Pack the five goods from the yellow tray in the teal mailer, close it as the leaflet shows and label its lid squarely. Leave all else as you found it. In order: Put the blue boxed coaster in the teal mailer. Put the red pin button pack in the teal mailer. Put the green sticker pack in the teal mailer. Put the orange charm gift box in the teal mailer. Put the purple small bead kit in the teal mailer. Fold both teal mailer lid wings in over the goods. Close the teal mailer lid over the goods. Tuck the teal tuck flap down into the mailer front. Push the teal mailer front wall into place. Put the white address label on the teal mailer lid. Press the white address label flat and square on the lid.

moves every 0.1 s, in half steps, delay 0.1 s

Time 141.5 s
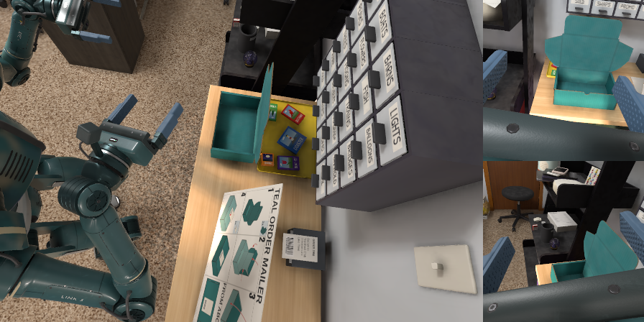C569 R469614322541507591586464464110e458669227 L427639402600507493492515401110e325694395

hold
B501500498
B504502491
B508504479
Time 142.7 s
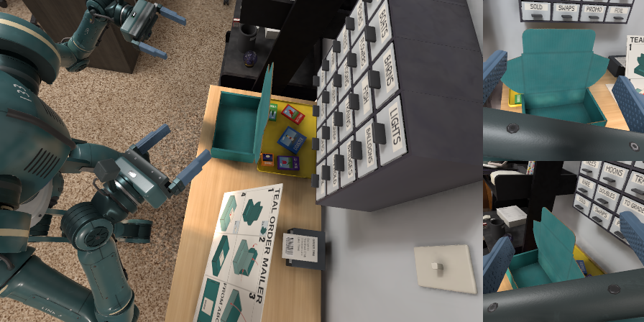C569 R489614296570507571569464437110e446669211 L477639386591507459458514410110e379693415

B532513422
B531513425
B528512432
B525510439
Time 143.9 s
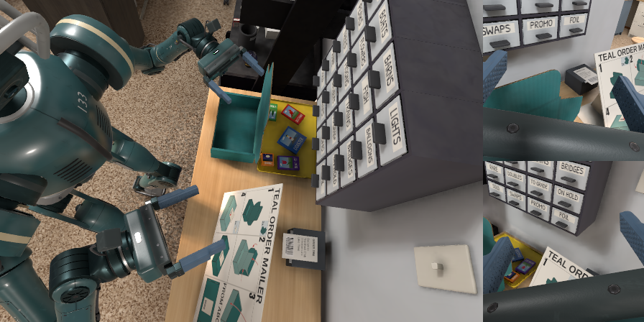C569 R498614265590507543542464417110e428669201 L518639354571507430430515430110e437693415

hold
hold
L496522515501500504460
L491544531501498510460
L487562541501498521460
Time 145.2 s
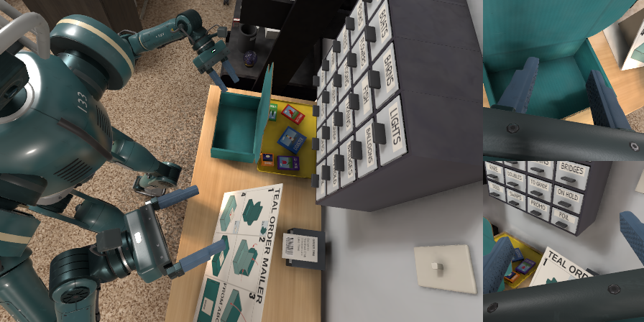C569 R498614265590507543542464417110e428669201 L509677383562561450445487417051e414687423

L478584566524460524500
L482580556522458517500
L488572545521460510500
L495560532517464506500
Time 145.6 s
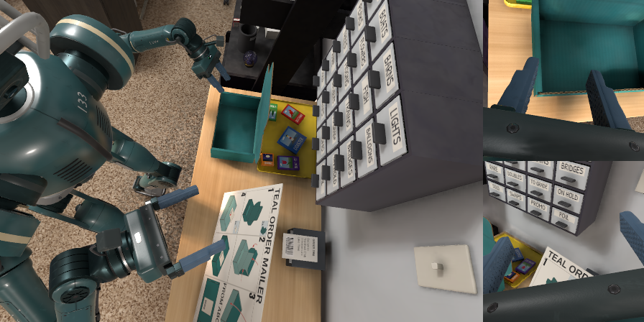C569 R498614265590507543542464417110e428669201 L505694395563575479473495404051e404687420

L501548524513468504500
L503526511507480502500
L501508504
L500500500
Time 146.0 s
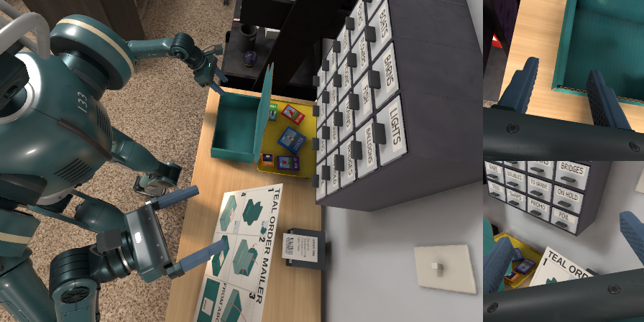C569 R499614265590507543542464417110e428669201 L505700399564576493488500401051e403689417

hold
L503502497
L516510496
L534522492500500503500
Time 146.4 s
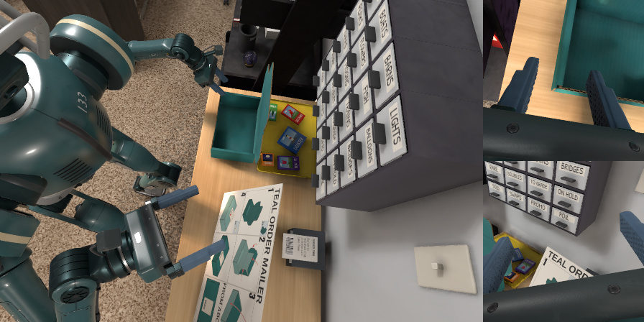C569 R498614265590507543542464417110e428669201 L507701398564576493488500401051e404689417

L553532488
L562538487
L564540488500498500500
L557540492
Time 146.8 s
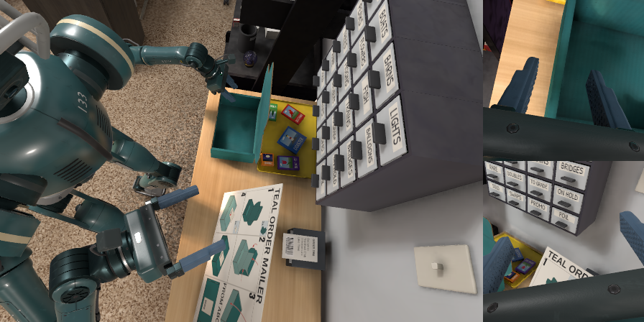C569 R498614265590507543542464417110e428669201 L519709396563577493489500401051e416692417

L541538496
L524534499
L508520500499500499500
hold
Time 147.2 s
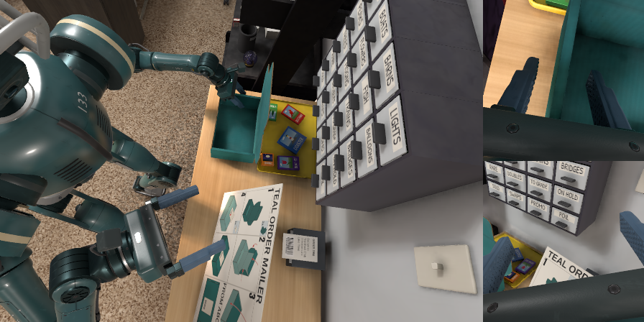C569 R499614265590507543542464417110e428669201 L525715395563577493489500401051e420694416

hold
hold
L500500500500500500460
L500500500500500500460
L500500500500500500460
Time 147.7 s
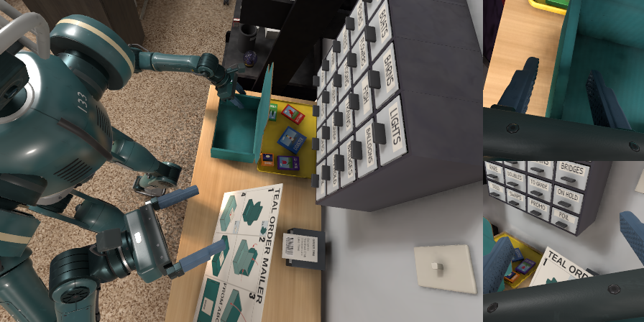C569 R498614265590507543542464417110e428669201 L525715395563577493489500401044e419694415

L500500500500500500461
hold
hold
hold
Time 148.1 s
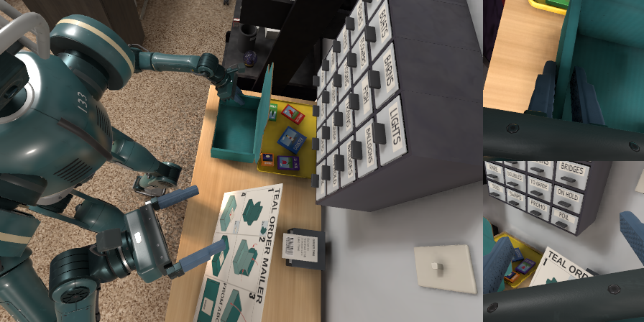C569 R498614265590507543542464417110e428669201 L525715395563577493489500401010e419694415

hold
hold
hold
L493498476500514500500
L487496452501528499500
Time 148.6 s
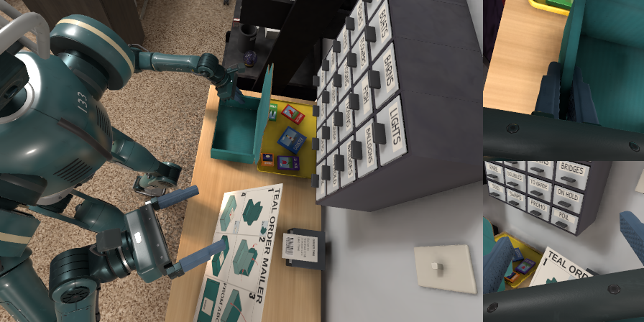C569 R499614265590507543542464417110e428669201 L525715394563577491486500401009e419694416

L485496439499536499500
L485496436499538499500
L487498435499538499500
L488498433499538501500
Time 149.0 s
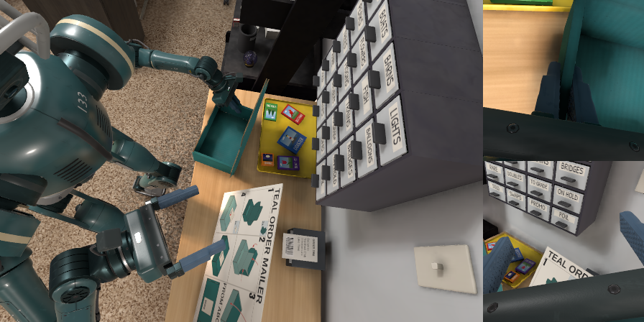C569 R499614265590507543542464417110e428669201 L522715380559576475460501408009e420691419

L493498432499540501500
L495498432497540500500
L498500432497538500500
L501498432500538500500
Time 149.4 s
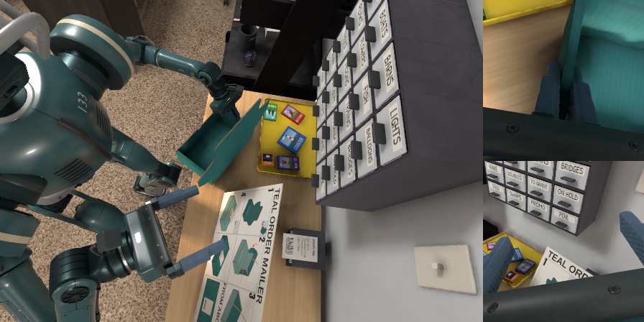C569 R498614265590507543542464417110e428669201 L520715366549577459435500424009e428689422

L505498431500538500500
L508500431497538500500
L510500429497538500500
L511498428499538501500
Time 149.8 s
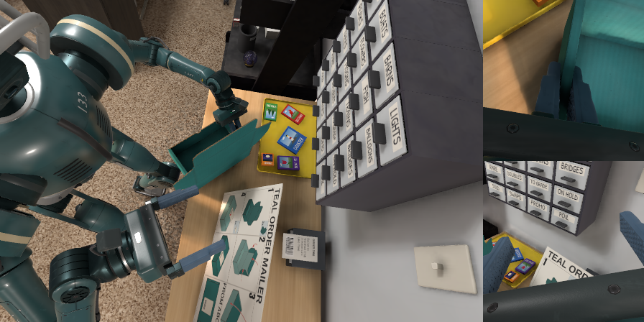C569 R498614265590507543542464417110e428669201 L522715351536577447417501445009e440688420

L512500429499538501500e564510463
L512502432499538501500
L511502437497534500500
L509500446499528499500
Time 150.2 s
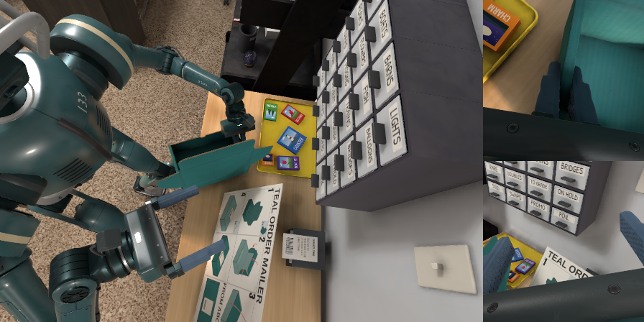C569 R499614265590507543542464417110e428669201 L525715337520577439405500469009e453690412

L503500469500516500500
hold
L500502500
hold
L500500500500500500525
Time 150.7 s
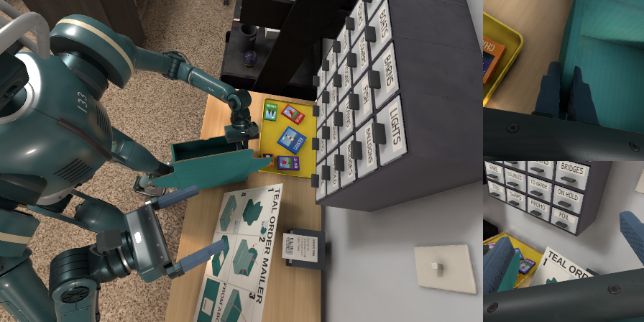C569 R498614265590507543542464417110e428669201 L525715333515577438403500476009e457690409

L500500500
L500500500497500500500
hold
hold
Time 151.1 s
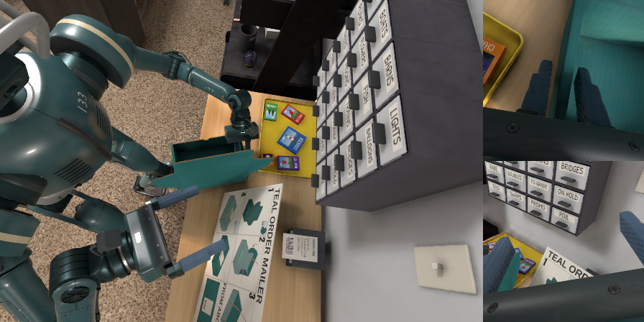C569 R498614265590507543542464417110e428669201 L525715333515577437403500476034e457690409

hold
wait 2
L504476501500498500540
L511454506500494500540
L527448513499484501540
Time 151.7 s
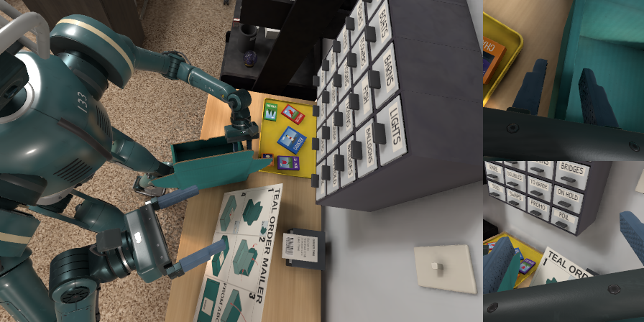C569 R499614265590507543542464417110e428669201 L526712333516576437403500475044e458689410

L538462522496476504540
L543480528497474506540
L542498526499478504540
L542506526500478503500
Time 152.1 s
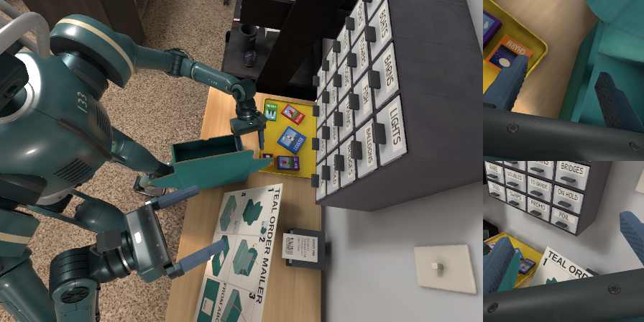C569 R498614265590507543542464417110e428669201 L533706338524576439408497460080e461687410

L545508529500476503500e504504490
L560518539501472504500
L578530549504466507500
L591540557508464509500
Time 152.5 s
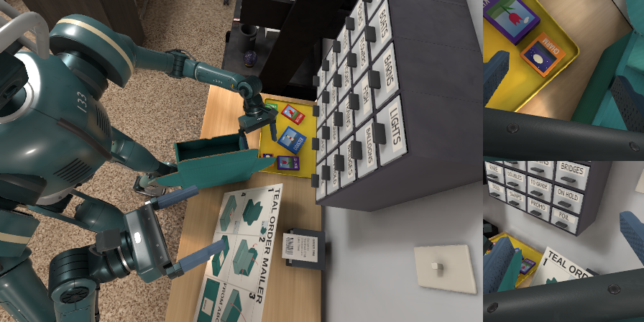C569 R498614265590507543542464417110e428669201 L545707344532576443418493444107e464687407

L591542554513468507500
L595526547517470506500
L596512541518472505500
L583508531518474505500
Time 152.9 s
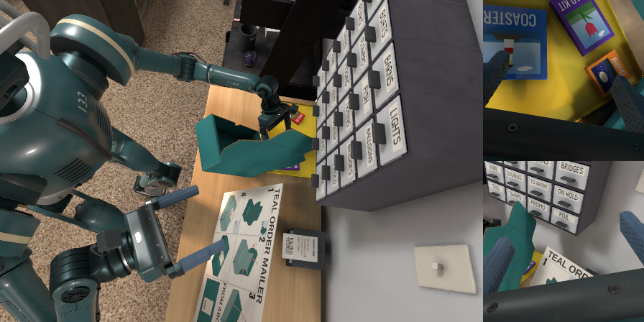C569 R498614265590507543542464417110e428669201 L564713355539582458433494426106e475683400

L565508521517478503500
L537504509513488502500
hold
hold
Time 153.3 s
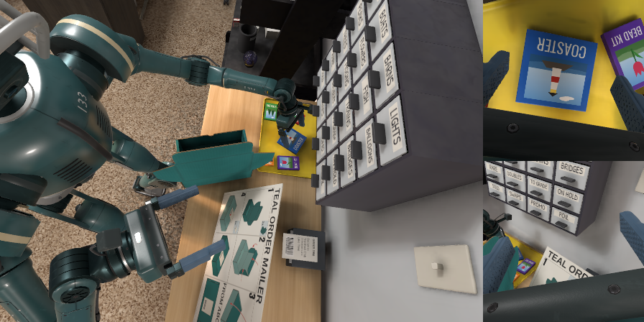C569 R499614265590507543542464417110e428669201 L576715359540587472443500418106e482678395

hold
L513526493501496499504
L524550485501494499500
L523556483500496500500
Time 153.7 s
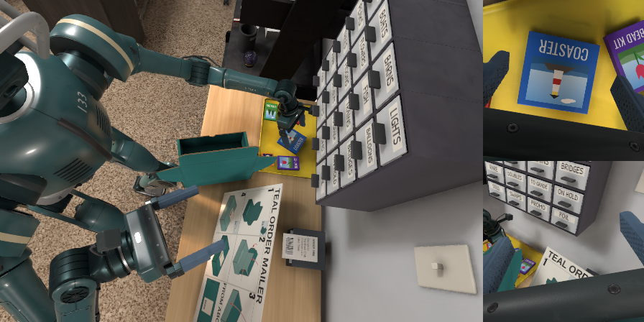C569 R498614265590507543542464417110e428669201 L577718358541587473445500417110e483679391

L516546490499498499500
L507526496
L501510499
hold
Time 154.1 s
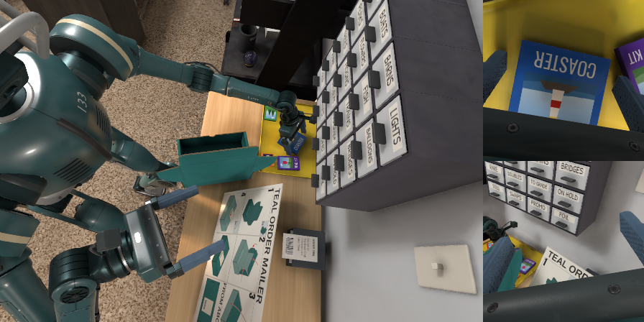C569 R498614265590507543542464417110e428669201 L580725356542586472446500416110e484679388

hold
L500508500503500500460
L500506500504500501460
L500506503503500503460
L499506504501500501460e497506494
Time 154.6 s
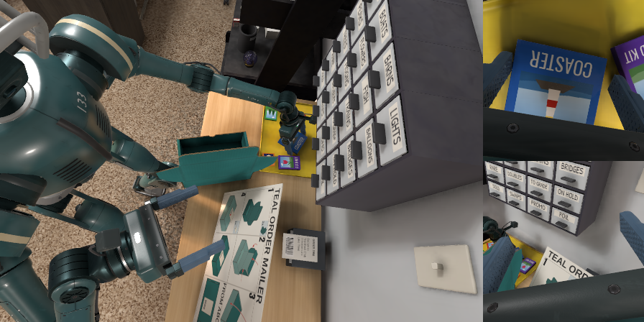C569 R498614265590507543542464417110e428669201 L580725356542587473446500416092e484678388

L500506503501500499490
L499506501503500500490
L499506501501500501490
hold
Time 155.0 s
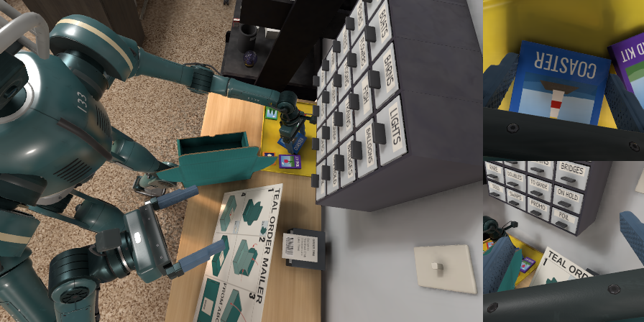C569 R498614265590507543542464417110e428669201 L580725356542587473446500416089e484679387

hold
hold
L489484497
L475460491
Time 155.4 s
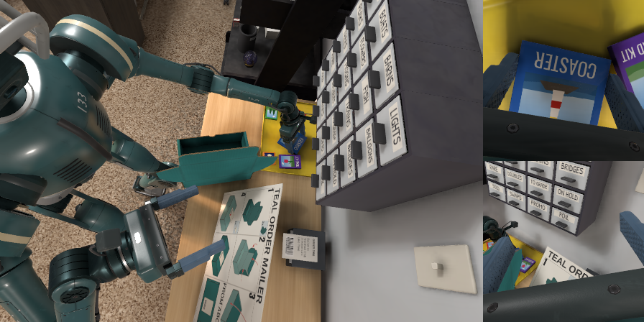C569 R499614265590507543542464417110e428669201 L580724356542587473446500416089e483680388

L454442481500504500500
L434442472499510501500
L420450466499518501500
L411456463499524504500
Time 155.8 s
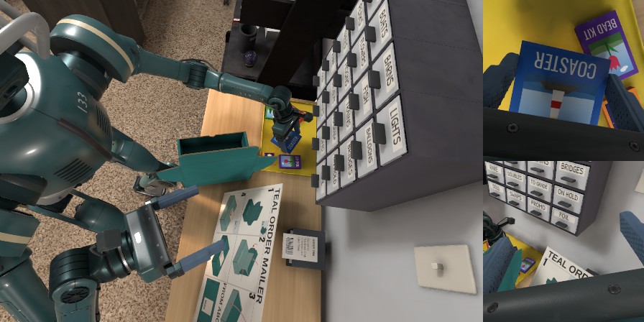C569 R499614265590507543542464417110e428669201 L567713351540587471440501420089e478682396

L406460460499526504500
L406464460497528503500e471514525
L404470459497530503500e471514519
L403474458499530501500
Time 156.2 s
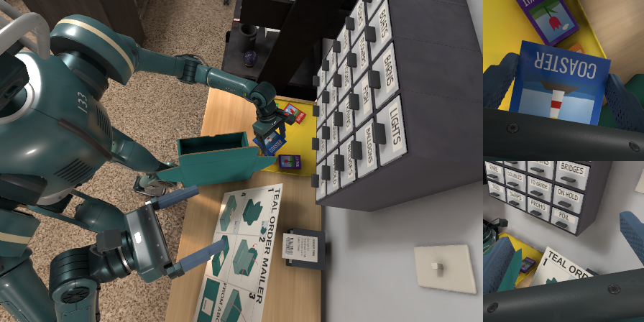C569 R499614265590507543542464417110e428669201 L547705342532587463426499433089e471685402

L402476459499530501500
L400480457499530501500
L400484457499530501500
L400488457499530501500
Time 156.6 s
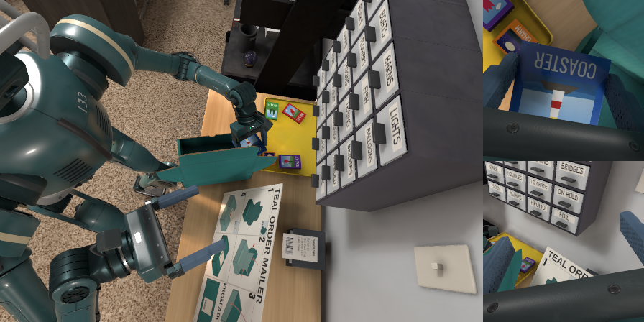C569 R499614265590507543542464417110e428669201 L527701333524587457413499450089e466686406

L402492456500530500500e482514501
L404498459500530500500e482516495
L417508463500528500500
L440512475500524497500
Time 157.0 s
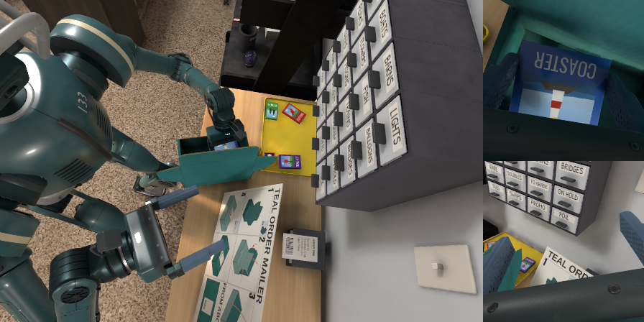C569 R498614265590507543542464417110e428669201 L508701325515587453405500469089e462689406

L466510485499516499500
L489504494500506500500
hold
hold
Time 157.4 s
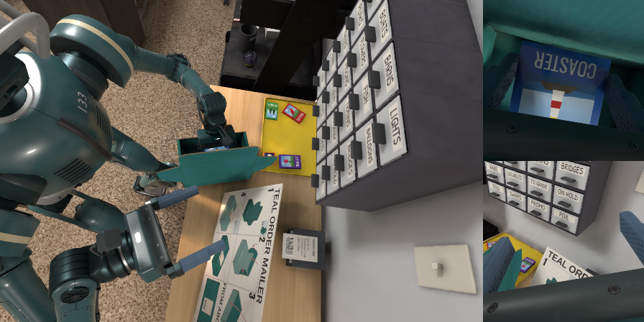C569 R499614265590507543542464417110e428669201 L503702323513587452403501475089e461690406

L507528496
L514556492500502500500
L520580489499506501500
L523586489499508501500
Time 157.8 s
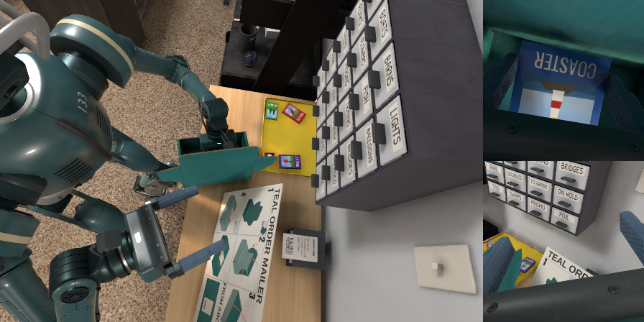C569 R498614265590507543542464417110e428669201 L506712322511587452403500478089e459691406

L517574492500506500500
L509554497
L504528499499502499500
L500510500
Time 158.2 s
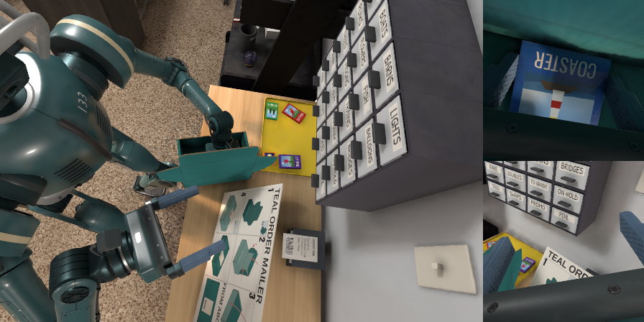C569 R498614265590507543542464417110e428669201 L509724320509587451402500481089e457693405

hold
hold
L500500500500500500514
hold
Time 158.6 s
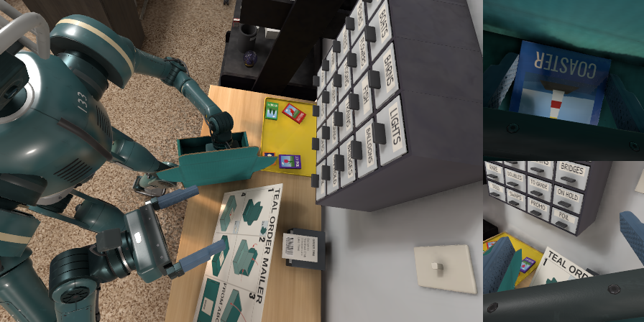C569 R498614265590507543542464417110e428669201 L509725320510586451402500481094e457693405

hold
hold
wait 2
L501474507500498500500e503498500
L504446513499494499500e507492507
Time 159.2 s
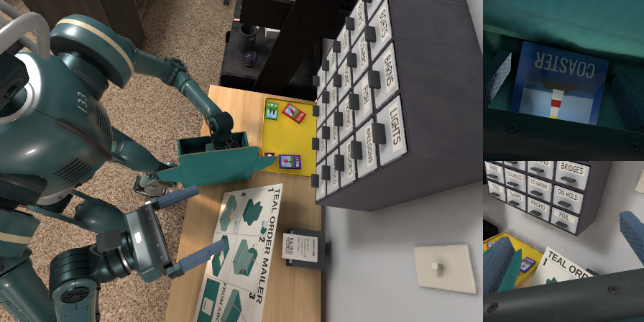C569 R499614265590507543542464417110e428669201 L509724321509586451402500481103e457693405

L510420521497490497500e512484516
L517412531497486497500e517478520
L532414544494482497500e515474524
L546426553494478497500e509474527
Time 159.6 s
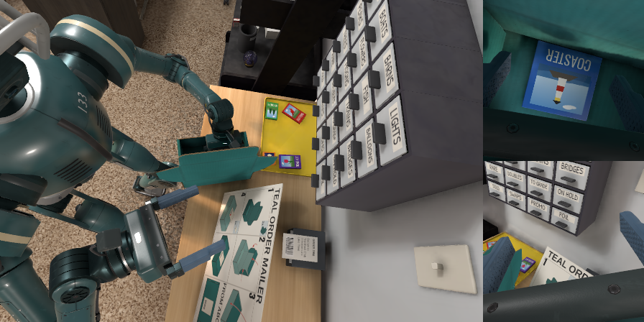C569 R498614265590507543542464417110e429669201 L511708326515585450404501473103e460689409

L561448563494474497500e502476528
L572470572492470497500e494480528
L578494575493470498500e488488522
L579508576496472499500e490492515
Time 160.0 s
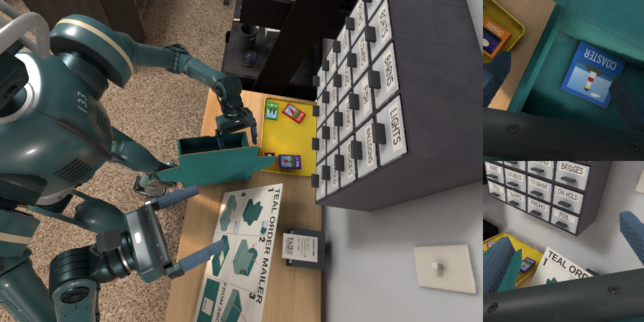C569 R498614265590507543542464417110e428669201 L524698340527582449411501454103e459685414

L580518573496472499500e496494510
L578524572497472500500e500498506
L578530572499474501500e507498499
L578530572501476501500e516496493
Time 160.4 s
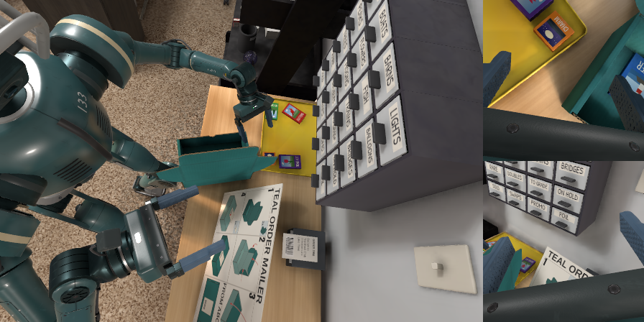C569 R498614265590507543542464417110e428669201 L541702356536581453422499438103e459684415

L578530572501476501500
L580528570503474503500
L580526570504474504500
L581524569506474506500
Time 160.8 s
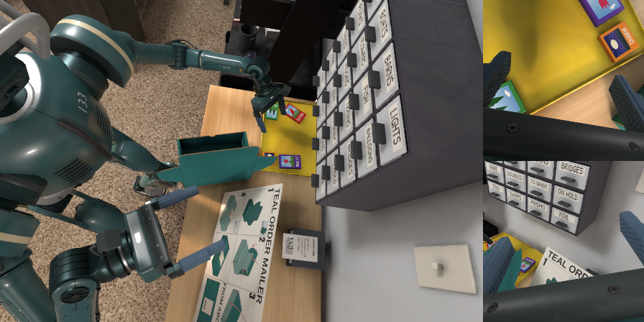C569 R498614265590507543542464417110e429669201 L558708371542582461434498424103e466682413

L582518571506474506500
L581512569508474506500
L571508559508474506500
L556506543510476504500
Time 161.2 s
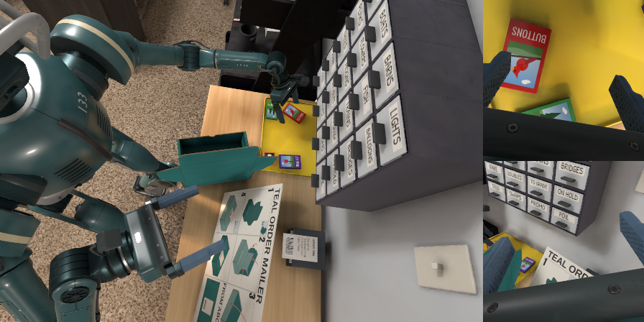C569 R498614265590507543542464417110e429669201 L574711386544585472450498414103e477675407

L531502523507484502500
L510500507
hold
hold
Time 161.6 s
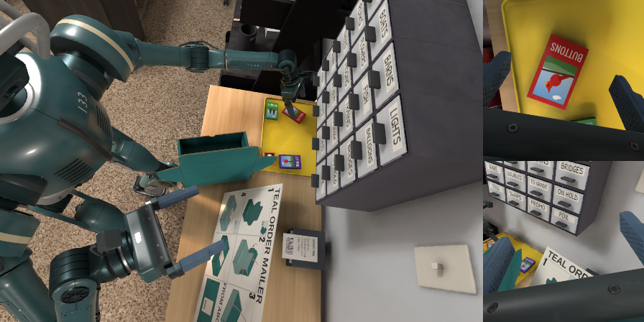C569 R498614265590507543542464417110e429669201 L580712390545587479458500409103e480673405

L509516497500502500477
L516534493500504500500
L520546489500504500500
L520546489500504500500
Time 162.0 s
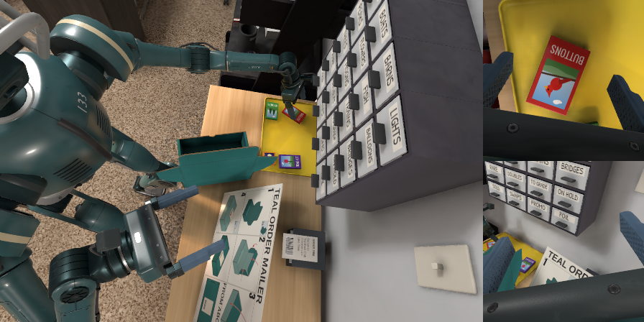C569 R499614265590507543542464417110e429669201 L582717389545587478456500410090e483673401

L516540493
L509530494
L503516500
L500506500
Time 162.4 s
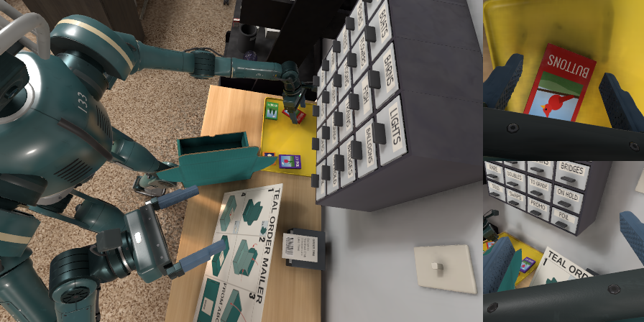C569 R499614265590507543542464417110e429669201 L585724388544587477455500411080e485672397

hold
hold
L500500500501502499460
L500500500500502497460
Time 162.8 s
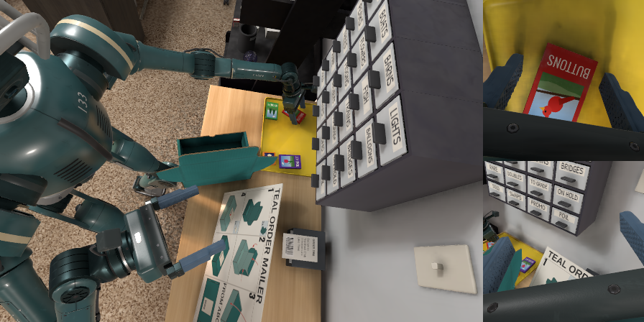C569 R498614265590507543542464417110e428669201 L585725388544587478455500411079e485673397

L500500500499500499460
L500500500500500500460
L500500500500500500460
L500500500500500500490
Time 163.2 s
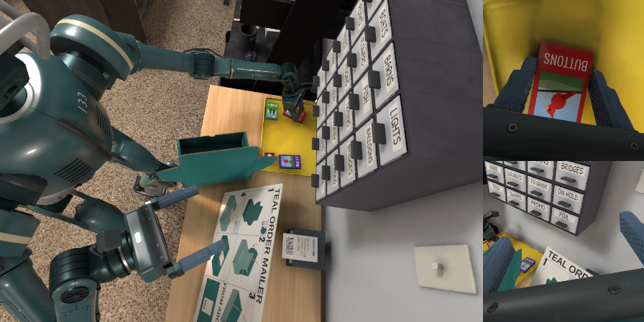C569 R498614265590507543542464417110e428669201 L585725388545586477454500411053e485673397

L500500500500500500490
L500500500500500500490
L500500500500500500490
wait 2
L487478490e487512510
L473454478500502500500e474520522
L448444461500510500500
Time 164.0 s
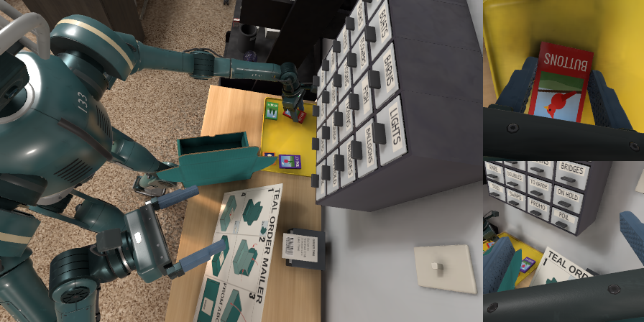C569 R499614265590507543542464417110e428669201 L583722386545586477454500411053e482675399

L427448445499520501500
L413456434499526501500
L411462431499530501500
L408470428499532501500
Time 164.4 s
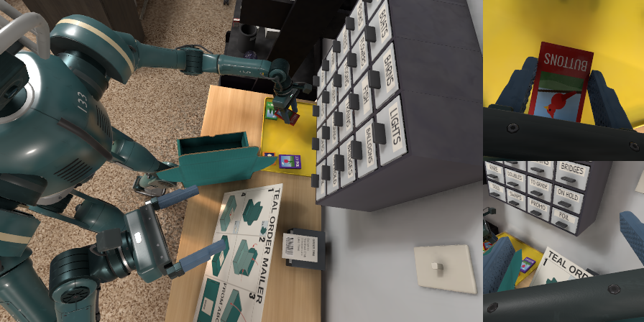C569 R499614265590507543542464417110e428669201 L568711375542586472443501418053e472680408

L408472428499532501500e464516521
L406474426499532501500
L406476426499534501500
L406480426499536501500
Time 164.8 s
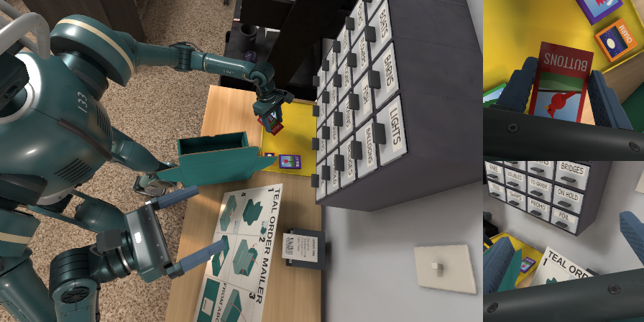C569 R498614265590507543542464417110e428669201 L548705360535586463426501433053e465682413

L405482425499536501500
L402484425500536503500e487512496
L402486425500536503500
L402490425500538503500
